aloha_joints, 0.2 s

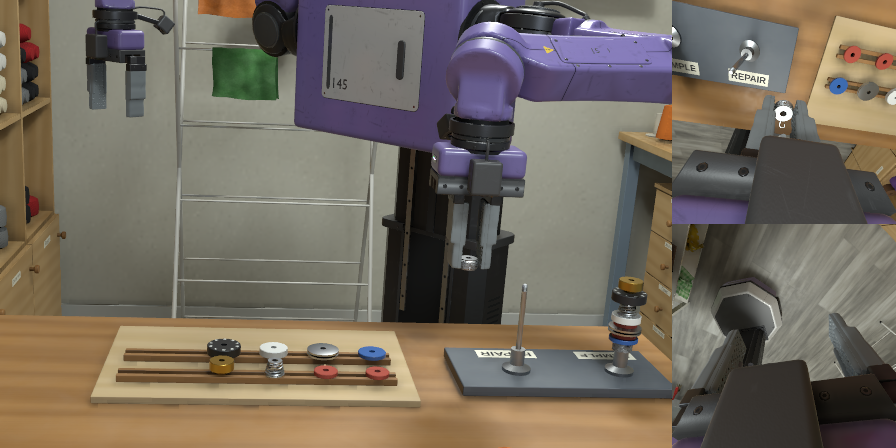R joints 169 -16 -25 131 41 -57 -25, 362 -340 219, 0 0 -100, 0 -100 0, 94. L joints 98 92 81 124 -57 -108 113, 391 383 140, 1 0 -100, 73 -68 1, 21. Torso joints 761. Base. Camera 1221 926 420, -72 -65 -25, -68 73 5
[1.703, 1.604, 1.418, 2.163, -0.987, -1.878, 1.978, 0.23, 2.957, -0.287, -0.429, 2.289, 0.719, -0.994, -0.439, 1.00, 0.761, 0.000, 0.000, 0.000]

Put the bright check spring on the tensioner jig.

[1.745, 1.730, 1.451, 2.145, -0.908, -1.994, 1.894, 0.00, 2.956, -0.287, -0.429, 2.289, 0.719, -0.994, -0.439, 1.00, 0.761, 0.000, 0.000, 0.000]
